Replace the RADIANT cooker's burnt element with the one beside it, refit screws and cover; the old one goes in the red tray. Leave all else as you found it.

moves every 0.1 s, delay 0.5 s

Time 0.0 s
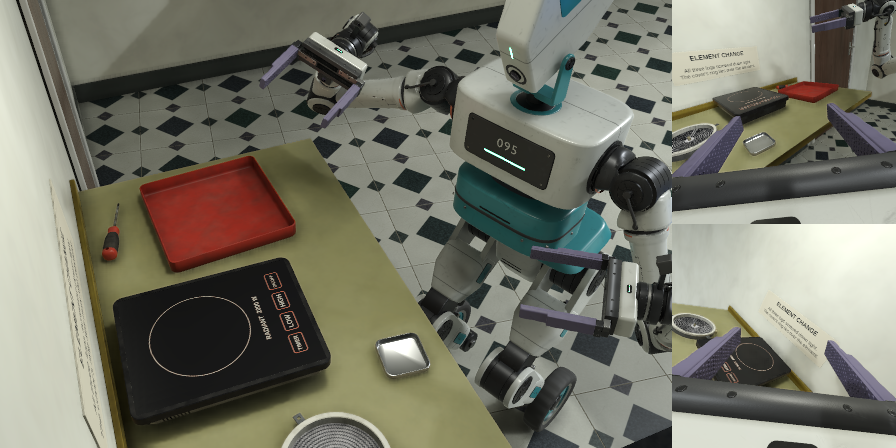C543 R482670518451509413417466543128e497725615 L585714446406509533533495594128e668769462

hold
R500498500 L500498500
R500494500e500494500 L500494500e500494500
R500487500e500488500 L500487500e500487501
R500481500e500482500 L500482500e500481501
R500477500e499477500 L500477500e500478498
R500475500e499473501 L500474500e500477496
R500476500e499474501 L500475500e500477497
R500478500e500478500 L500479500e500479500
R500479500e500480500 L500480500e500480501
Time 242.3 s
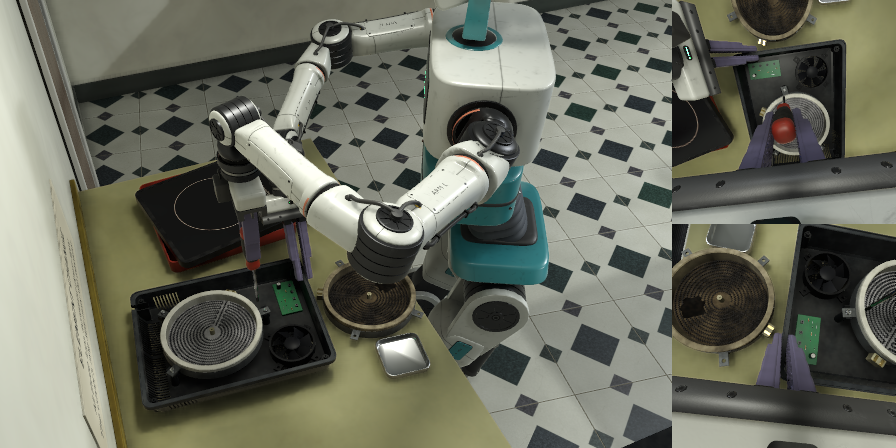C543 R487748479516587453405500469009e500672580 L463707457500600500548500412027e516651406

L484500499500446500500e492496508
L483499499499445501500e492496508
L483500499499445501500e491496509
L484500499500446500500e492496509
L484500499500446500500e492497509
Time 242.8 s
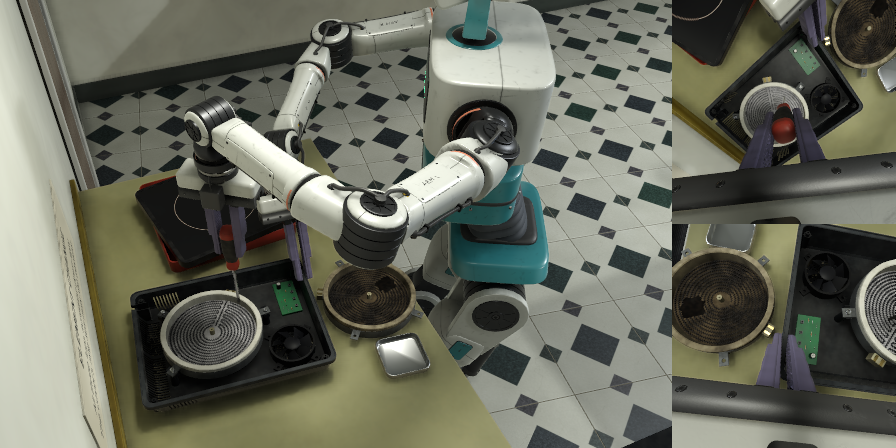C543 R487748479515587453405500469008e500672580 L455707457501600501600499496027e512648411

L484500499500445501500e491498509
L484499500500445501500e491496510
L484499499500446500500e491496511
L483499499500446500500e491496512
L484500499500445500500e491496512
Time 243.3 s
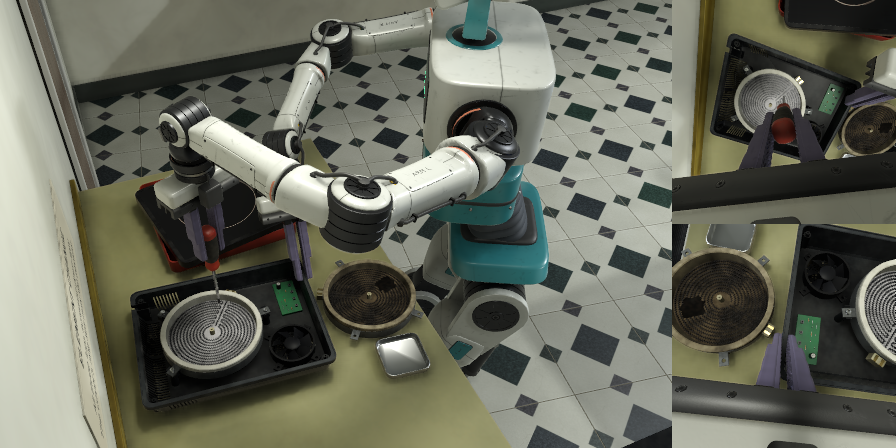C543 R486748479515587453405500469008e500672580 L446707456501600501554499584027e507647416

L484500499499445501500
L484500499499445500500
L483500499500446500500
L483500499500446500500
L484500499500446500500
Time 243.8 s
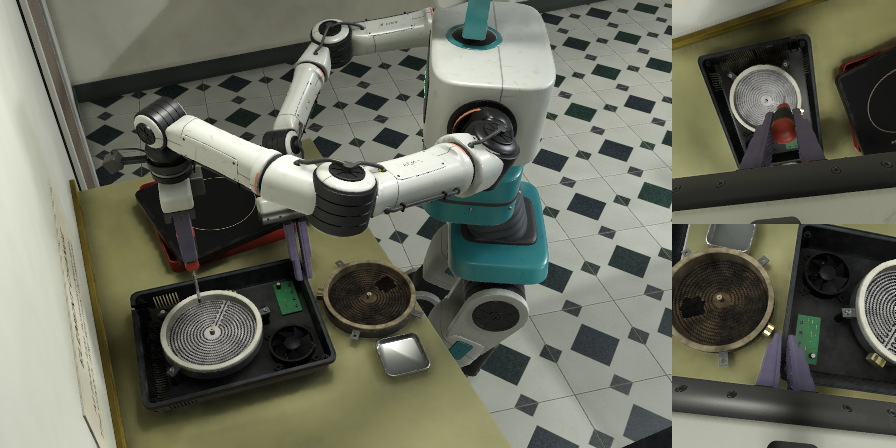C543 R486748479515587453405500469008e500672580 L437707456500600501455499589027e502645422

L484499499499446501500
L485499499499449501500
L487500500500456500500
L490501500500464500500
L493506499500478500500
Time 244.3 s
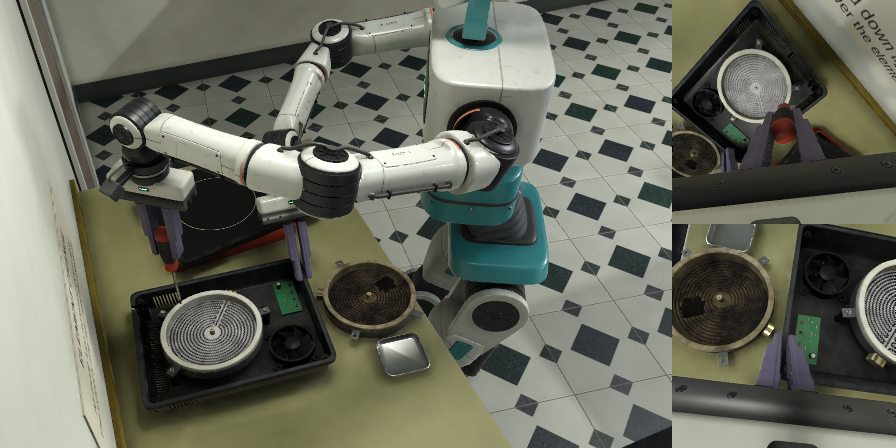C543 R486748479515587453405500469008e500672580 L428707456500600501400500506027e497644430

L497509499500489501500
L499507499
L500502499500499500500
hold
L500500501
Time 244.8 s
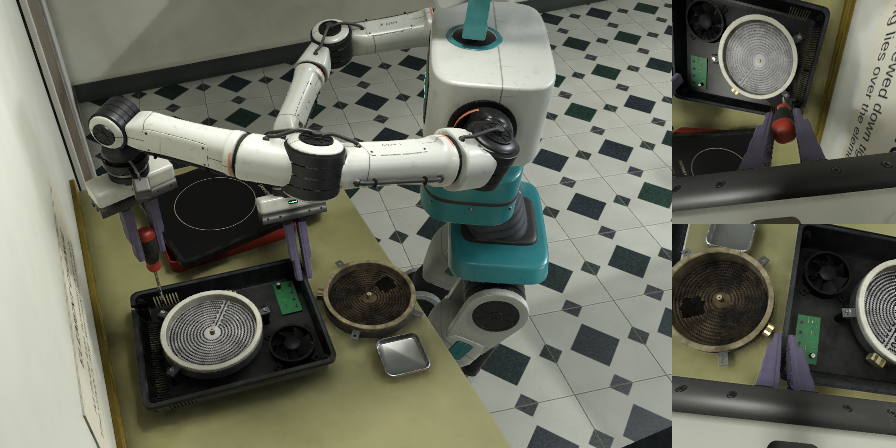C543 R486748479515587453405500469008e500672580 L421707456500600500428500431027e493645437

hold
hold
L500503500
L501506500500500499500
L501508499
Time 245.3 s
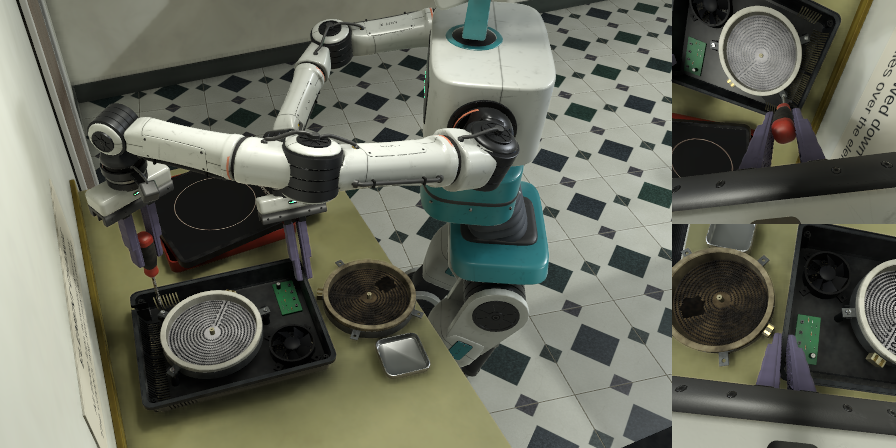C543 R486748479515587453405500469008e500672580 L420710455499600500432499427027e493646437

L500508500500504500500
L500505500500522500500
L500504500500541499500e500500502
L500504500500550499500
L501504500500552500500
L501504500500552500500
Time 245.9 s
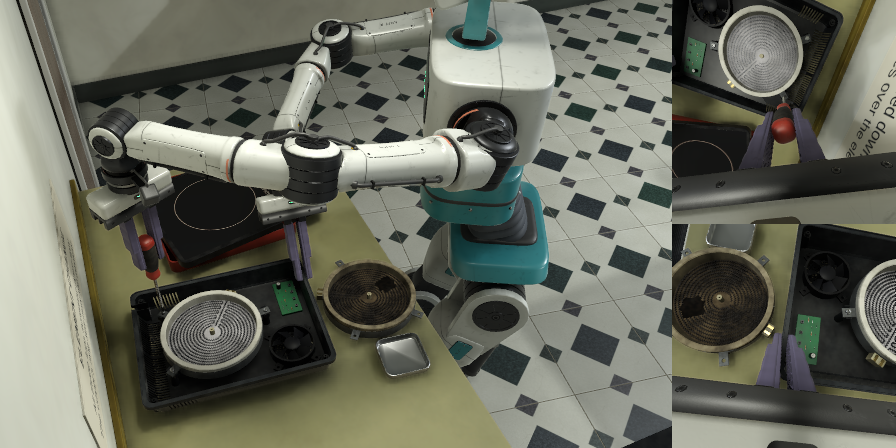C543 R486748479515587453405500469008e500672580 L420712455500600500431500427027e493647436

L500504500500552499500
L500504500500553499500
L500504500500553500500
L501504499501552500500
L500504499501552500500
